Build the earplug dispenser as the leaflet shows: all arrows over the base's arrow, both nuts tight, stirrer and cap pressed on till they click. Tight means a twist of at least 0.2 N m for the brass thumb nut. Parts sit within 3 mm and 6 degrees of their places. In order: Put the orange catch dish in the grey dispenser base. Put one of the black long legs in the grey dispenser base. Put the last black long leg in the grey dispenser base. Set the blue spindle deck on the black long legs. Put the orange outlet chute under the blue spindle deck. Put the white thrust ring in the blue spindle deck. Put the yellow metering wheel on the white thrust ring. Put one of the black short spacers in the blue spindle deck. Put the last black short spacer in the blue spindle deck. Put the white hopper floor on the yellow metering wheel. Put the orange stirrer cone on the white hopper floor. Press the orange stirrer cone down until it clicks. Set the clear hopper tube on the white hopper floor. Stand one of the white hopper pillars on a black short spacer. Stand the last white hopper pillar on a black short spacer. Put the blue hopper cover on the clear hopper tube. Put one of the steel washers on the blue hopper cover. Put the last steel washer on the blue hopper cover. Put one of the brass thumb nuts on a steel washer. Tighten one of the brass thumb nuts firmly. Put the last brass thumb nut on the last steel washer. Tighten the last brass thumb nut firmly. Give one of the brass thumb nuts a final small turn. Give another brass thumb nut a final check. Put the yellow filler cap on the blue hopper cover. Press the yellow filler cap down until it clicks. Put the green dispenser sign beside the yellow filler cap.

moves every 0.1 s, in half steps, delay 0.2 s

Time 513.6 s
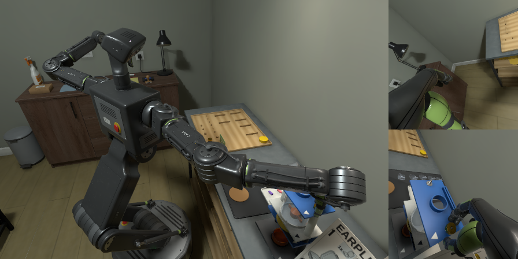C534 R586641351497600502560500580033t515523624i524571625m506570625r490540566l479539560e510605361 L386612597500600500433500426096t515512623i521394624m504394625r487393622l472396602e319593533

hold
R500500504500504500500t500504500i500495500m500495500
R500500504500510500500
R500498502498520500500t500504500i500495500m500495500
R500496502498532500500t500504500i500495500m500495500
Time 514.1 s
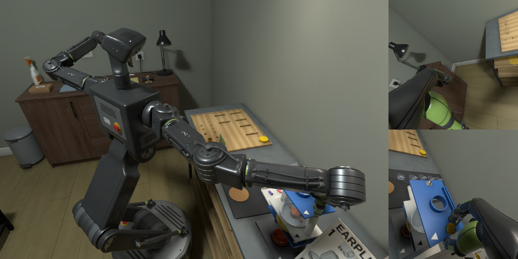C534 R586642352497600502562500578029t515525624i524568625m506568625r490540566l479539560e509605360 L386612597500600500433500426096t515512623i521394624m504394625r487393622l472396602e318593533

R498498502498562502500i500495500m500495500e429486469
R498498502498588502500t500503500i500494500m500495500
R498498502498596500500i499498499m500499499
R498498502498592500500t501509497i498496498m500495497r500500498l500501498e442428497
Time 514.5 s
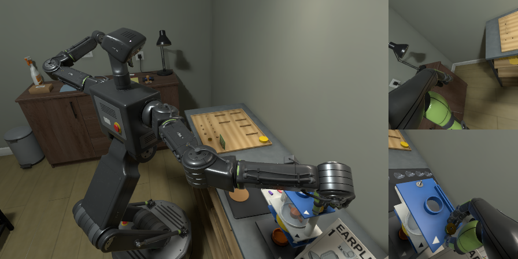C534 R586642351496600502585502552021t515528624i524564626m506564626r490540566l479539560e496602354 L386612596500600500433500426096t515512623i521394624m504394625r487393622l472396602e318592533

R498498502498588500500t502516495i498493497m500491496r500500497l501500497
R500498502498586502500t502517495i498491497m499489496
R500496502498586502500r500500497l501500497
R500496502496586502500t502515496r500500497
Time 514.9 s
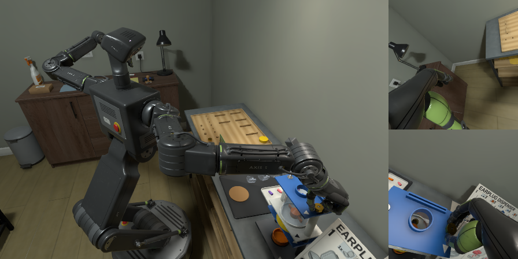C534 R586642352497600503598503479018t515531624i524563625m506564625r490540564l479539557e488585356 L386612597500600500433500426096t515512623i521394624m504394625r487393622l472396602e318593533

R500496502496588500500l500500497
R500496502498594500500r500500497l500500498
R502496502498602502500
R502496502498604502500t501515495m501492496r500501497l500501498
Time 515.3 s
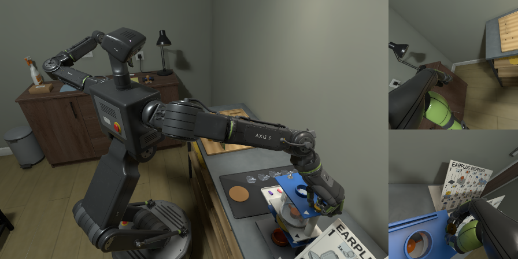C534 R586642352498600502564503423017t515531624i524563625m505562625r491540560l479539554e497570367 L386612597500600500433500426096t515512623i521394624m504394625r487393622l472396602e318593533

R502498502498606502500
R502496502498606502500
R502496502498604502500i499492498r499501498l500501499
R500498502498576502500
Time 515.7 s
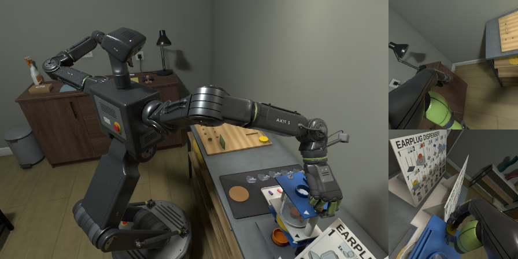C534 R586642351497600502492502400017t514530624i524562625m506563625r491541558l479540553e515572376 L386612597500600500433500426096t515512623i521394624m504394625r487393622l472396602e318593533

R500498502500532500500
Rt504516495m499491496r500502499l500501499
hold
hold
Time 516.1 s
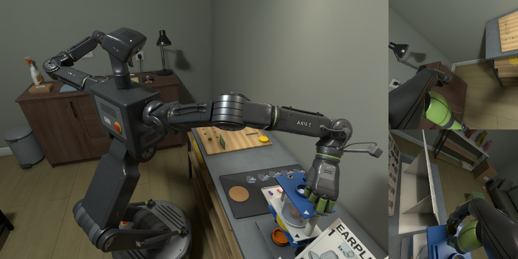C534 R586642351498600502459500409017t513530624i524561625m506563625r490541556l478541552e522578379 L386612597500600500433500426096t515512623i521394624m504394625r487393622l472396602e318593533

hold
R500496502
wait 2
R500496502500498500500t502510497i499495498m500494498
R500496500500496500500t501502500i500499500m500499500
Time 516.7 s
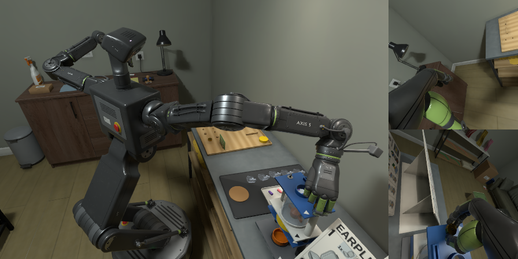C534 R586642351498600502459501409017t514530624i524561625m505562625r490543556l478542551e522578379 L386612597500600500433500426096t515512623i521394624m504394625r487393622l472396602e318593533

R500496500500488500500t500498500i500502500m500502500
R500496502500476500500t500497500i500504500m500504500
R500496502500442500500t500495500i500508500m500506500r500500501l500500501
R498496502502410498500t501494500m501507500r500498504l500498504
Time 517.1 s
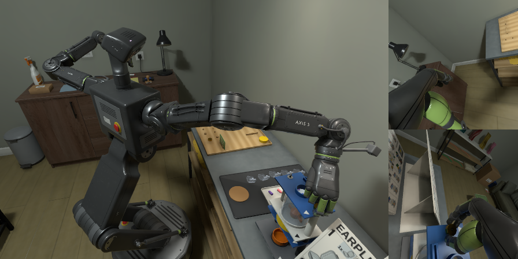C534 R586642351497600502474501404023t514527624i524564625m505565625r490543556l478542551e520576378 L386612597500600500433500426096t515512623i521394624m504394625r487393622l472396602e318593533

R496496502502396498500t501497500m501504500r500499503l500499503
R496498502502394498500i499502500r500498506l501498505e414482458
R498500502502392498500r500499505l500500503
R500500502502394498500r500500504l500500503
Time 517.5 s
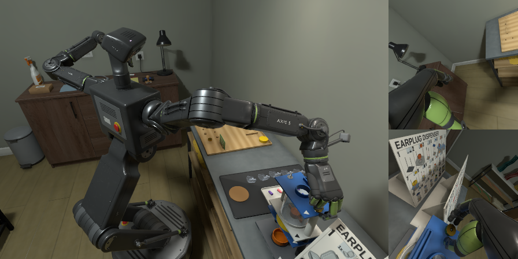C534 R586642351497600502540503408032t514523624i524570625m506571625r490541560l478540555e504570370 L386612597500600500433500426096t515512623i521394624m504394625r487393622l472396602e318593533

R502498500502404498500r500500502l500500502
R502498500502412498500r500500502
R500498502502418498500
R500498502502418498500r500500502l501500501
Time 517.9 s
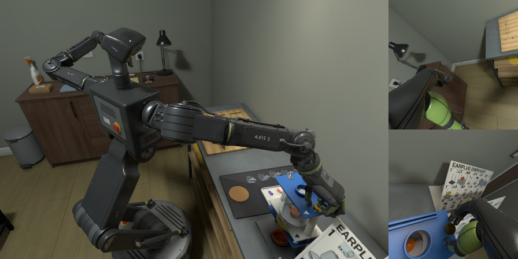C534 R586642351497600502594504465032t515524624i524571625m506571625r490540565l478540558e490578359 L386612597500600500433500426096t515512623i521394624m504394625r487393622l472396602e318593533

R502500500502416498500
R502500500502412498500
R502500502500408498500l500499501
R502498502500410498500
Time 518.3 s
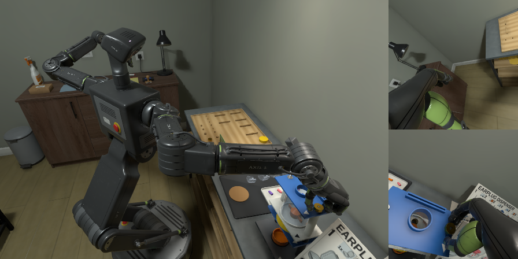C534 R586641351497600503596502527032t515524624i524571625m506571625r490541566l479540559e490596354 L386612597500600500433500426096t515512623i521394624m504394625r487393622l472396602e318593533

R500498502500412498500
R500496502500418498500
R500498502500448498500
R500500502500480500500
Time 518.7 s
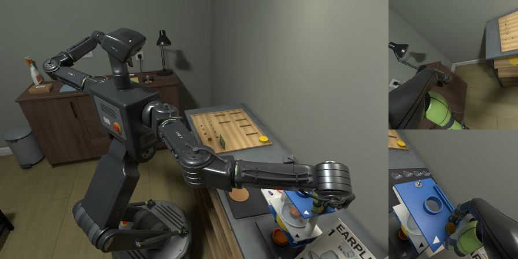C534 R586641351498600502567500574032t515524624i523571625m506571625r490540566l479539560e507604359 L386612597500600500433500426096t515512623i521394624m504394625r487393622l472396602e319593533

hold
hold
hold
hold
